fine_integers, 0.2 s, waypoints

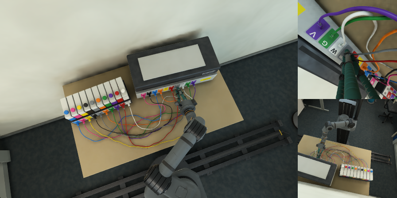R 637 -231 69, 89 -7 -45, -45 3 -89, 15. Base. Camera 315 97 1303, 26 -8 -96, -32 -95 -1
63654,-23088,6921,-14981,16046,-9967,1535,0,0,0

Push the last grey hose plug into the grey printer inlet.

64802,-23109,6922,-14966,16038,-10004,33,5,-4,1
